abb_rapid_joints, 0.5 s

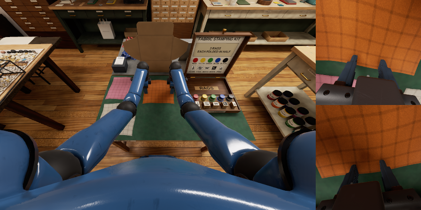R joints -10 45 56 0 -101 -80, 673 -114 821, 0 0 -100, 100 -1 0, 51. L joints -11 46 54 0 -100 -79, 675 98 821, 0 0 -100, -100 1 0, 50. Torso joints 587. Base. Head 0 58. Camera 100 0 1498, 53 0 -85, 0 -100 0
T_ROB_R: MoveAbsJ [-9.8,45.0,56.0,-0.2,-101.0,-79.8], vmax, fine, tool0;
T_ROB_R: g_MoveTo 51.1;
T_ROB_L: MoveAbsJ [-11.1,46.0,54.1,0.1,-100.1,-79.1], vmax, fine, tool0;
T_ROB_L: g_MoveTo 50.3;
Set_torso [586.7];
Set_base [0.0,0.0,0.0];
Set_head [0.1,58.0];

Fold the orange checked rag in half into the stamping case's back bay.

T_ROB_R: MoveAbsJ [-9.7,44.9,54.3,-0.2,-99.2,-79.8], vmax, fine, tool0;
T_ROB_R: g_MoveTo 48.0;
T_ROB_L: MoveAbsJ [-11.1,46.1,52.2,0.1,-98.2,-79.1], vmax, fine, tool0;
Set_base [0.0,0.2,0.0];
Set_head [0.2,58.0];
